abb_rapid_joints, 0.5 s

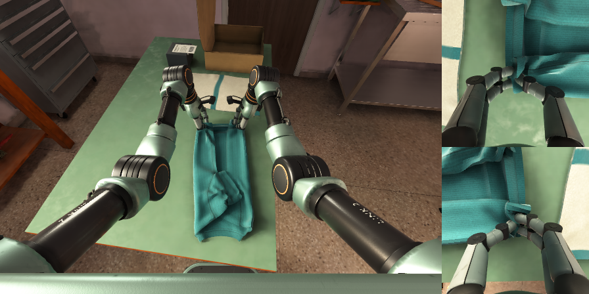R joints 47 -12 53 6 -94 10, 657 -69 26, 8 25 -96, 100 -3 8, 0, tips 0 -6 142, 12 6 144, -12 8 144. L joints 48 -12 53 6 -95 10, 656 69 27, 8 -25 -96, -100 -2 -8, 0, tips 0 8 142, 12 -10 145, -12 -9 144. Torso joints 643. Base. Head 0 54. Camera 129 0 614, 58 0 -82, 0 -100 0
T_ROB_R: MoveAbsJ [47.5,-11.8,53.3,5.9,-94.2,10.2], vmax, fine, tool0;
T_ROB_R: g_MoveTo 0.0;
T_ROB_R: Set_thumb [0.0,-6.4,142.2];
T_ROB_R: Set_index [11.5,6.4,144.1];
T_ROB_R: Set_middle [-11.5,8.2,144.5];
T_ROB_L: MoveAbsJ [47.6,-11.9,53.2,5.8,-94.5,9.6], vmax, fine, tool0;
T_ROB_L: g_MoveTo 0.0;
T_ROB_L: Set_thumb [0.0,7.6,142.0];
T_ROB_L: Set_index [11.5,-10.1,144.9];
T_ROB_L: Set_middle [-11.5,-8.8,144.0];
Set_torso [643.0];
Set_base [0.0,0.0,0.0];
Set_head [0.1,54.4];

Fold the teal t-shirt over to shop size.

T_ROB_R: MoveAbsJ [41.9,-11.8,66.5,8.2,-99.4,10.6], vmax, fine, tool0;
T_ROB_R: Set_thumb [0.0,15.6,128.2];
T_ROB_R: Set_index [11.5,-10.9,135.2];
T_ROB_R: Set_middle [-11.5,-10.9,135.4];
T_ROB_L: MoveAbsJ [42.2,-11.7,66.2,8.4,-99.8,10.1], vmax, fine, tool0;
T_ROB_L: Set_thumb [0.0,-14.1,129.0];
T_ROB_L: Set_index [11.5,9.6,135.6];
T_ROB_L: Set_middle [-11.5,8.4,135.8];
Set_base [-0.2,0.0,0.0];
